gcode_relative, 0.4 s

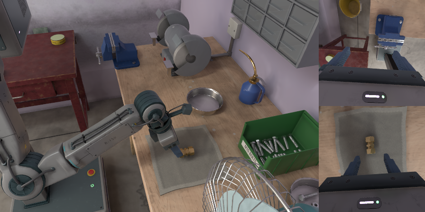R 548 -390 73, 40 0 -92, -1 -100 0, 60. L 452 378 326, 0 0 -100, 0 -100 0, 110. Camera 360 -855 714, 20 70 -68, 96 -26 1

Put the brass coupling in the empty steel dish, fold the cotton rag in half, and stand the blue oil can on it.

T1 G91 G1 X22.5 Y1.0 Z-34.8 A-0.1 B1.6 C0.0 S60.4
T2 G91 G1 X-0.6 Y0.5 Z0.1
